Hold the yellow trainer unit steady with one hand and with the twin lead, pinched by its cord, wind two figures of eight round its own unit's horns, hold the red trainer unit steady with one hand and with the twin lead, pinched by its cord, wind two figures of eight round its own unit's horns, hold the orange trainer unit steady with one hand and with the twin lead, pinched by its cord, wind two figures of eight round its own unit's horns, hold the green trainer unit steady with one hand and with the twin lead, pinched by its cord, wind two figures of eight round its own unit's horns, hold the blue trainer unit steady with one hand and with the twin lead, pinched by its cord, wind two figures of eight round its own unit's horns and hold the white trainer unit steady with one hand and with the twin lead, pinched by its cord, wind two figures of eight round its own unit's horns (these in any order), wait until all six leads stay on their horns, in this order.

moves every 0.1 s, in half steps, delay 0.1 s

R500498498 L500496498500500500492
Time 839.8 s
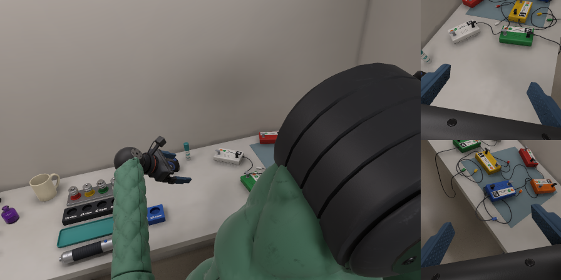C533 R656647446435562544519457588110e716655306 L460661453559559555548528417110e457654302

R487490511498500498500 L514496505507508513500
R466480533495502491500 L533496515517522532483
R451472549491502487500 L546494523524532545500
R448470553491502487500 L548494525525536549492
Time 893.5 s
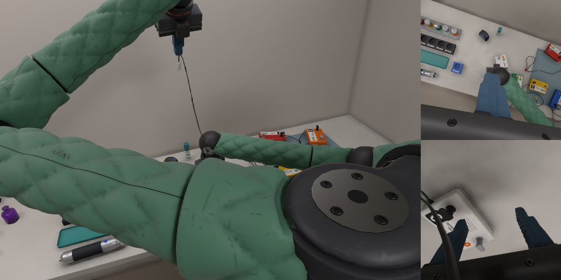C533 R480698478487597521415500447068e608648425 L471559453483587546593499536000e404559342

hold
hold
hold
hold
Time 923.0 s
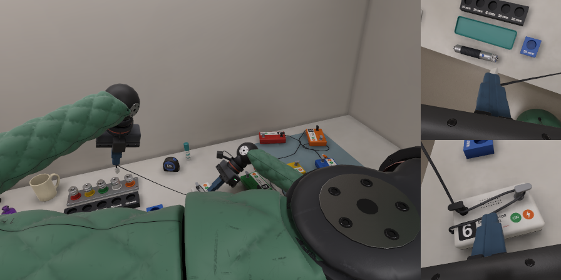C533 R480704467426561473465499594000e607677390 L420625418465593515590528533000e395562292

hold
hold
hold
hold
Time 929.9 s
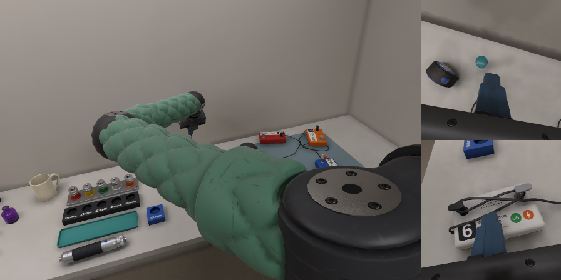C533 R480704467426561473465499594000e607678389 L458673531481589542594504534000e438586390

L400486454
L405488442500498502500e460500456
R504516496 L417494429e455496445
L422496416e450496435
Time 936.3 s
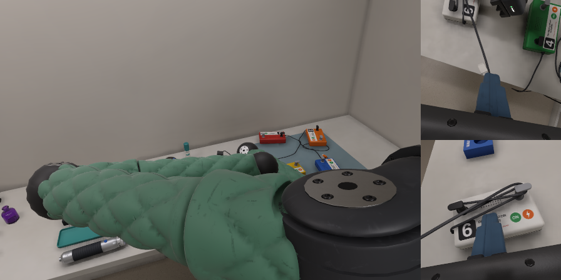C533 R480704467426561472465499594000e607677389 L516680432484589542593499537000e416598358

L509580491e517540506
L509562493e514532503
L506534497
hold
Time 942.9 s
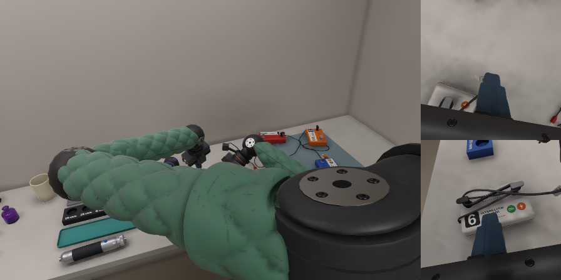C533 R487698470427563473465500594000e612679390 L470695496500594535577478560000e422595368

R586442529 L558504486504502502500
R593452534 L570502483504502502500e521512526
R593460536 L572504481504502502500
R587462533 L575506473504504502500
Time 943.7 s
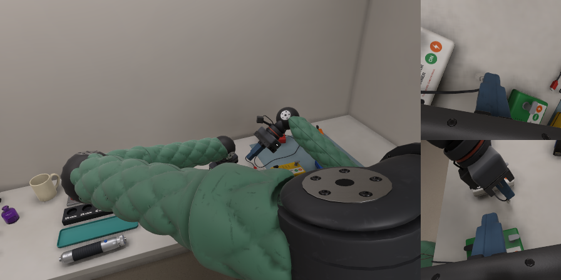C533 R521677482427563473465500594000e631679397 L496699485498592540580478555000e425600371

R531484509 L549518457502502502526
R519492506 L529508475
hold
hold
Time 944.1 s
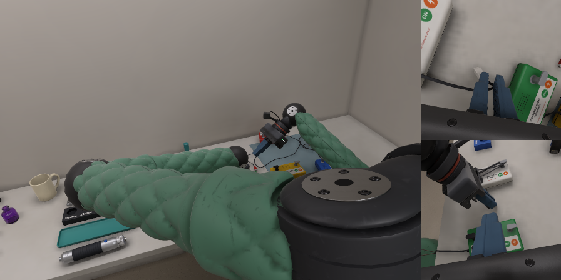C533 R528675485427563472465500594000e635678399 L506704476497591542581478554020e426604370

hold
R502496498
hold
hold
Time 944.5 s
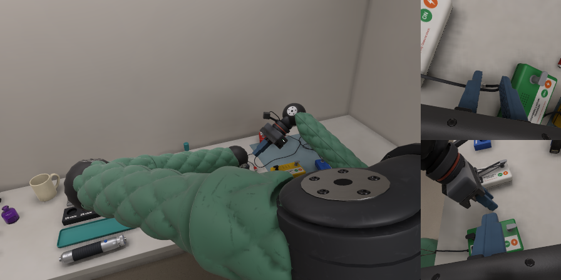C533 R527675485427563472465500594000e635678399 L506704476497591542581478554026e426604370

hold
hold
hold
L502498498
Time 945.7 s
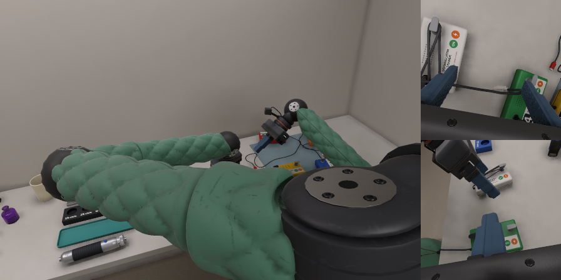C533 R529669485427563473465500594000e635678400 L495687474493591540586485549099e420593366

R514454503 L400518478492514521500
R514460503 L409524481492514517500
R508478501 L449516487495508510500
R504490498 L486502495
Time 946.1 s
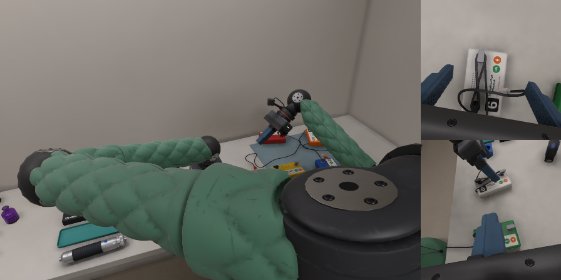C533 R532661486427563473465500594000e636676403 L475691470485592536591499541102e414589358

L502496498500500502500
hold
hold
hold
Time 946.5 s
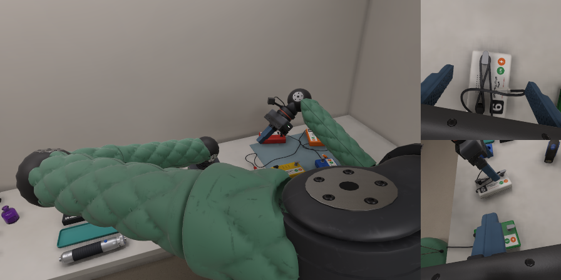C533 R532660486427563472465500594000e636675403 L475691470484592536592500540102e414588358

L506532499498490500500e519522526
L510564501498482500500e530540537
L510574501500486500500e531546533
L506560501500494500500
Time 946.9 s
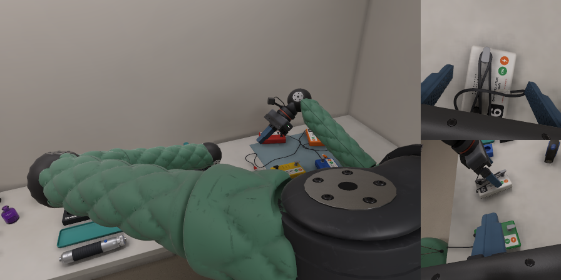C533 R532660485427563472465500594000e636675403 L476698470482592534589500546102e416592361

L504544498
L502532496
L500516496
hold
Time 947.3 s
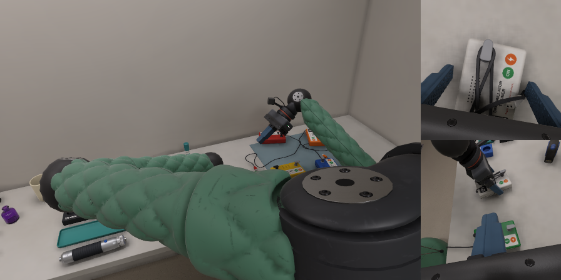C533 R532660486427563472465500594000e636675403 L476710470482592534587500548102e419597363

hold
L504496498500500500466
hold
hold
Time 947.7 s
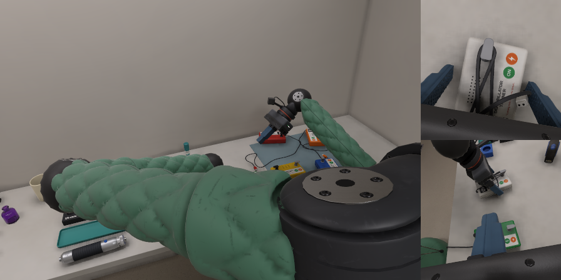C533 R532660486427563472465500594000e636675403 L476710470482592534587500548102e419598363

hold
hold
hold
hold
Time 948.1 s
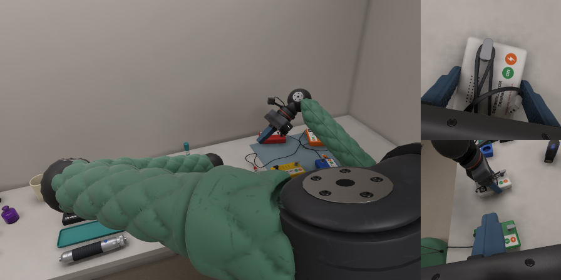C533 R532660486427563472465500594000e636675403 L476710470482592534588500548081e419598363

hold
hold
hold
hold
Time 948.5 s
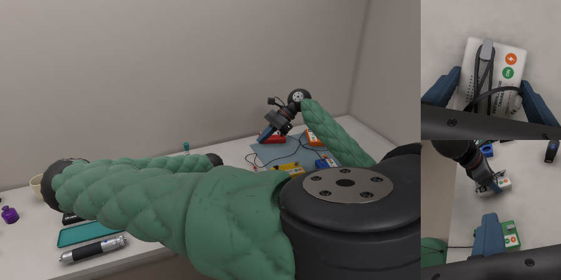C533 R532661486427563472465500594000e636675403 L476710470482592534587500548081e419598363

hold
hold
hold
hold
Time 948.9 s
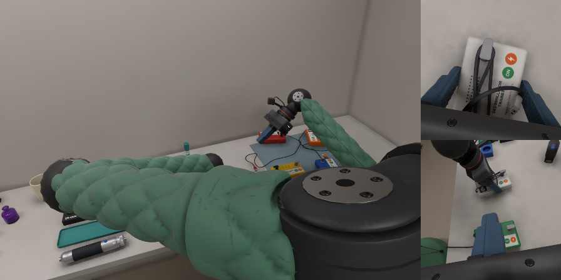C533 R532660486427563472465500594000e636675403 L476710470482592534588500548081e419598363

hold
hold
hold
hold
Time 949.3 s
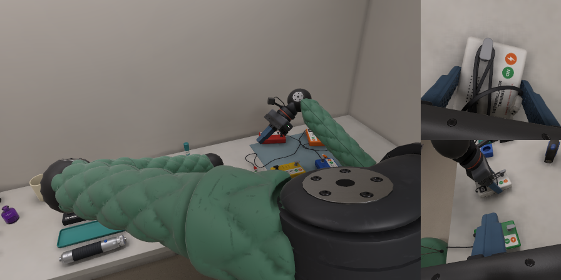C533 R532660486427563472465500594000e636675403 L476710470482592534588500548081e419598363

hold
hold
hold
hold
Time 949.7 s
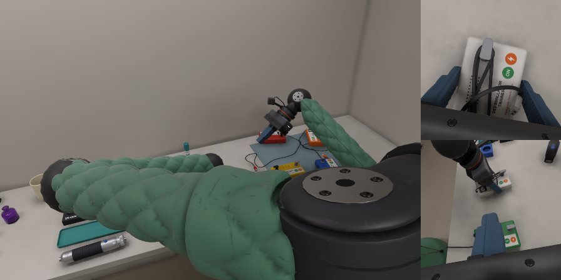C533 R532660486427563472465500594000e636675403 L476710470482592534587500548081e419598363

hold
hold
hold
hold
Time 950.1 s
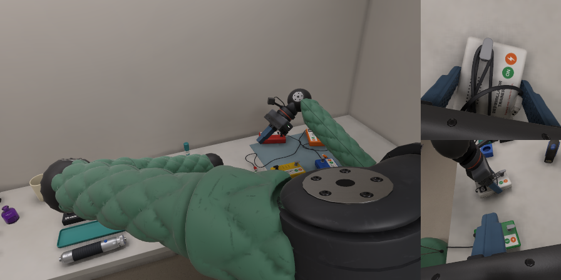C533 R532660486427563472465500594000e636675403 L476710470482592534587500548081e419598363

hold
hold
hold
hold
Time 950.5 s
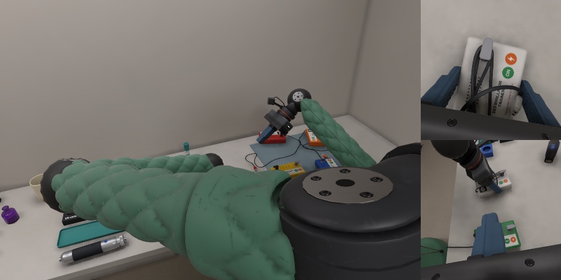C533 R532660486427563472465500594000e636675403 L476710470482592534587500548081e419598363

hold
hold
hold
hold
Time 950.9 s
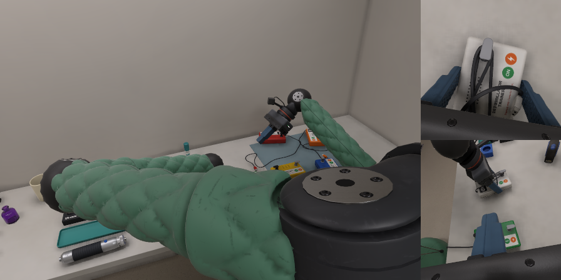C533 R532660486427563472465500594000e636675403 L476710470482592534588500548081e419598363

hold
hold
hold
hold
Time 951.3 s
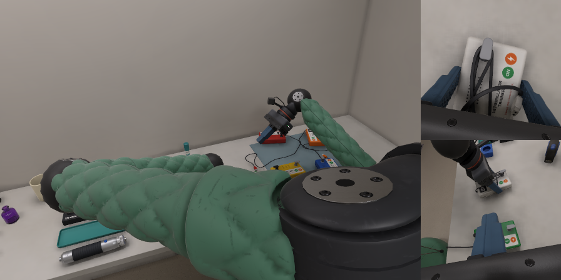C533 R532660486427563472465500594000e636675403 L476710470482592534588500548081e419598363

hold
hold
hold
hold
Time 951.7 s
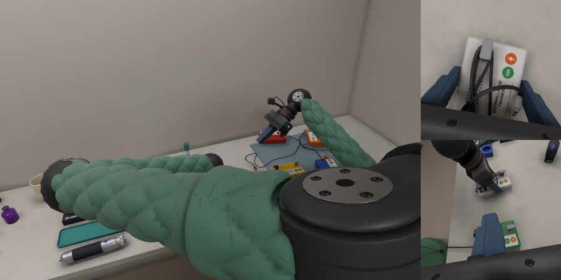C533 R532660486427563472465500594000e636675403 L476710470482592534588500548081e419598363

hold
hold
hold
hold
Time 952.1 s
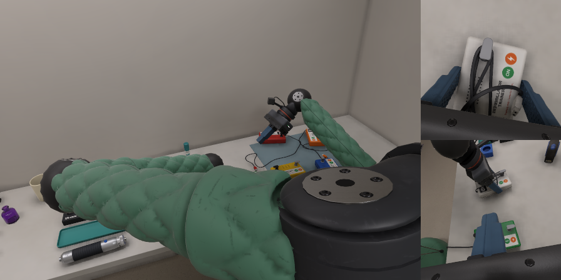C533 R532661486427563472465500594000e636675403 L476710470482592534587500548081e419598363

hold
hold
hold
hold
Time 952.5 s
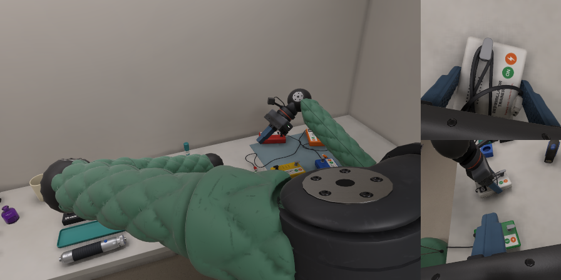C533 R532660486427563472465500594000e636675403 L476710470482592534588500548081e419598363

hold
hold
hold
hold
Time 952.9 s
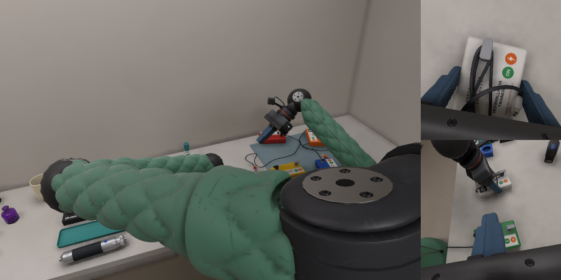C533 R532660486427563472465500594000e636675403 L476710470482592534587500548081e419598363

hold
hold
hold
hold
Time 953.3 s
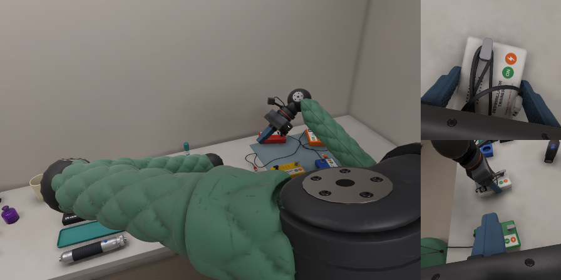C533 R532660486427563472465500594000e636675403 L476710470482592534588500548081e419598363

hold
hold
hold
hold
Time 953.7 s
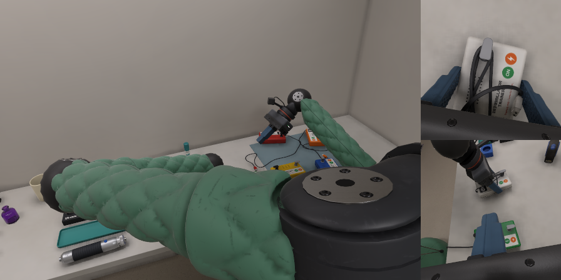C533 R532660486427563472465500594000e636675403 L476710470482592534587500548081e419598363

hold
hold
hold
hold
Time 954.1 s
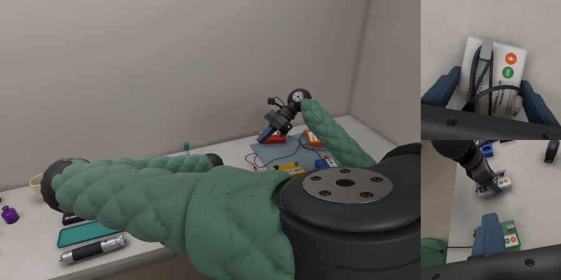C533 R532660486427563472465500594000e636675403 L476710470482592534588500548081e419598363

hold
hold
hold
hold
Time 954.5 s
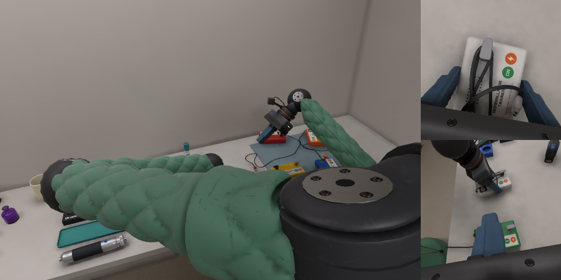C533 R532660486427563472465500594000e636675403 L476710470482592534588500548081e419598363

hold
hold
hold
hold
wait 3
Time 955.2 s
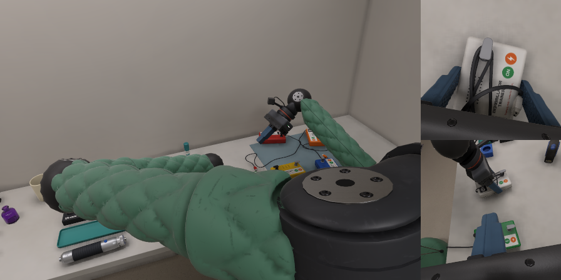C533 R532660486427563472465500594000e636675403 L476710470482592534588500548081e419598363

hold
hold
hold
hold
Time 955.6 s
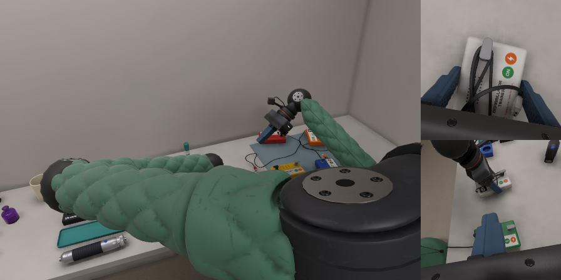C533 R532660486427563472465500594000e636675403 L476710470482592534588500548082e419598363

hold
hold
hold
hold
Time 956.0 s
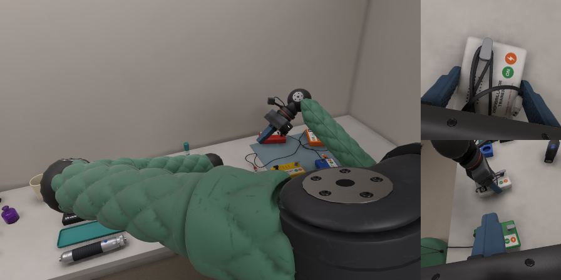C533 R532660486427563472465500594000e636675403 L476710470482592534588500548082e419598363

hold
hold
hold
hold
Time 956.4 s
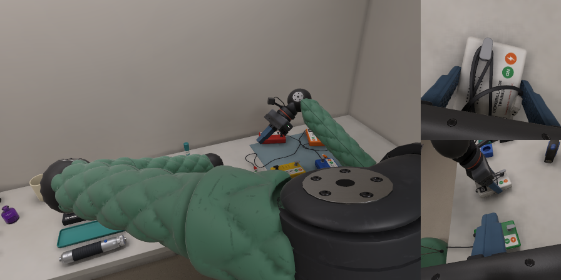C533 R532660486427563472465500594000e636675403 L476710470482592534588499548081e419598363

hold
hold
hold
hold
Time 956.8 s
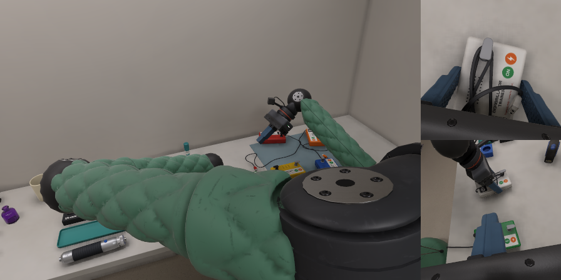C533 R532660486427563472465500594000e636675403 L476710470482592534587499549081e419598363

hold
hold
hold
hold
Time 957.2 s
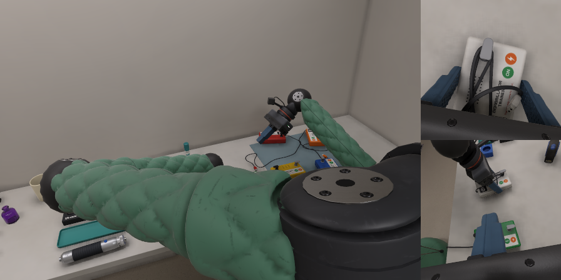C533 R532660486427563472465500594000e636675403 L476710470482592534587499549081e419598362

hold
hold
hold
hold
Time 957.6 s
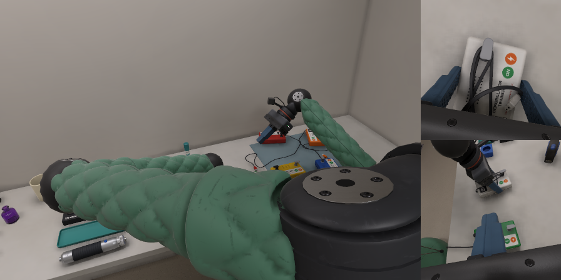C533 R532660486427563472465500594000e636675403 L476710470482592534587499549081e419598362

hold
hold
hold
hold
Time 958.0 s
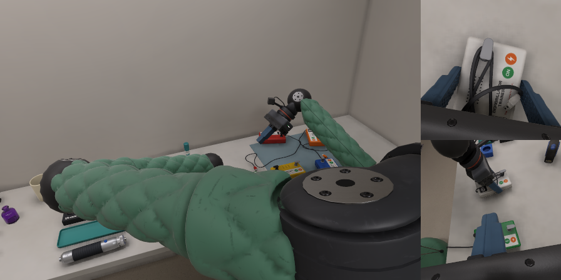C533 R532660486427563472465500594000e636675403 L476710470482592534587499549081e419598362

hold
hold
hold
hold
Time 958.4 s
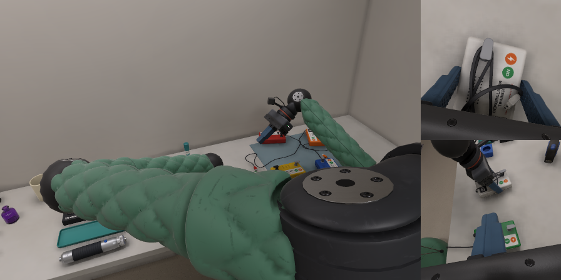C533 R532660486427563472465500594000e636675403 L476710470482592534587499549081e419598362

L500500498500500502523
hold
hold
L502496500
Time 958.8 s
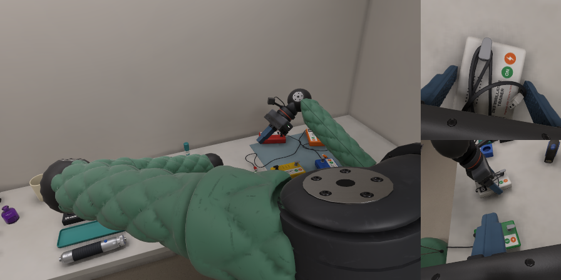C533 R532660486427563472465500594000e636675403 L476710470482592534587500549103e419598362

hold
L504486498
L504474498
L504462498
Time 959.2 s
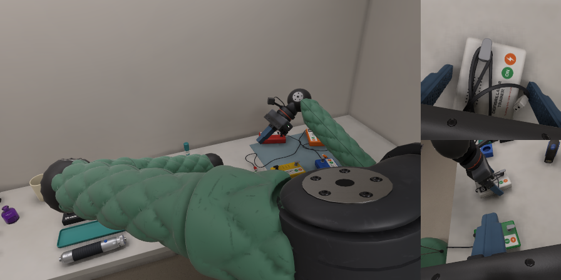C533 R531661486427563472465500594000e636675403 L476710470481592534587500549104e419598363

L504460498
L506460501
L506462501
L504472498
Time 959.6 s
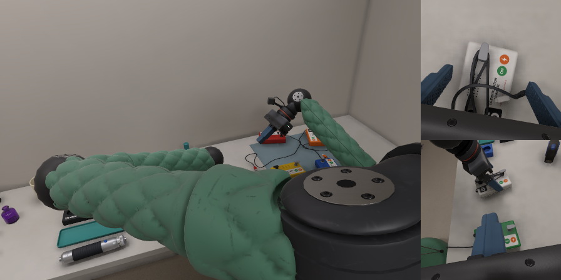C533 R532660486427563472465500594000e636675403 L476703470481592534587500549104e418594362

hold
L502494498
hold
hold
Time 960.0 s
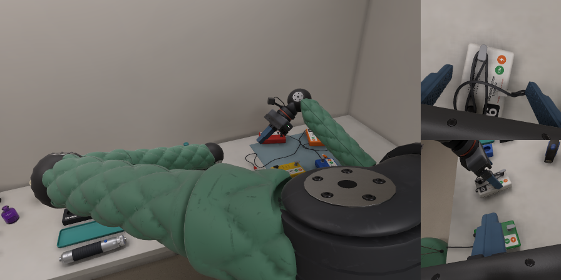C533 R532661486427563472465500594000e636675403 L477699470481592534587500549104e417593361

hold
L505462515488508495467
R498500496 L503430530477514490460
R477512490500498502500 L498430542473518489460
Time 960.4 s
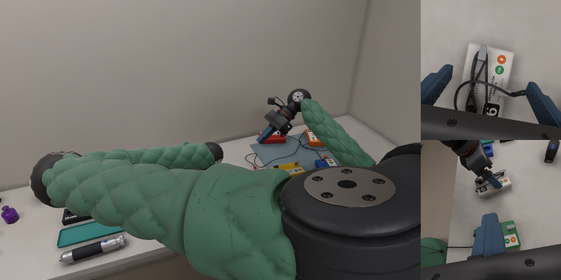C533 R532660486427563472465500594000e636675403 L477697471483593531588500547104e417592362

R449528483500496502500 L490460539475518491460e525476547
R430540477498494504500 L484486537479516494469
R420546474498494504500 L480498536481514494482
R416548471498494504500 L480504534481514494500
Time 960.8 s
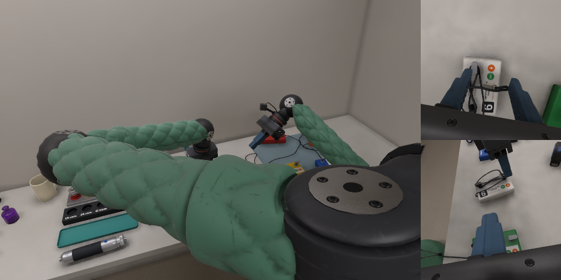C533 R524665483427562471463500593000e630676401 L475688479491598517593502537053e420585369

R416546471499494506500 L480504536483516494494
R419544470499494506500 L482504534483516494500
R420544472499494506500 L483504532483514494496
R422550472498496504500 L485502531484512494500
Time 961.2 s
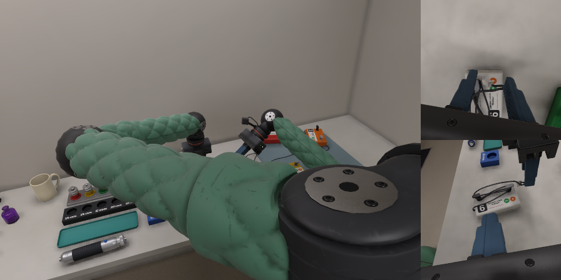C533 R504677477426558465458500591000e619676398 L470690488498600502597502524039e427587377

R425558470498496504500 L487502525488510495500
R435566471 L492500515492506497500
R445572470e462488496 L497496510494502499500e531510531
R462572476 L501492508494500499500
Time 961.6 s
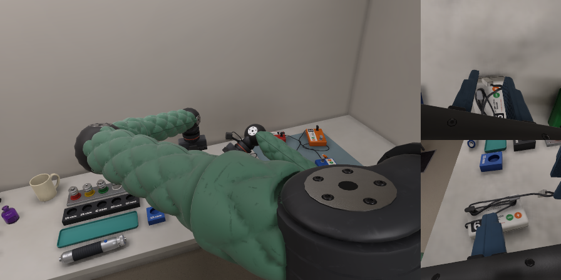C533 R487690472426556462455501589000e609675395 L467691494502600493599500517035e432589383

R479566486 L503490510494500499500
R493548493 L501494510494500499500
R496534496 L499494508494500499500
R500514498 L500496504
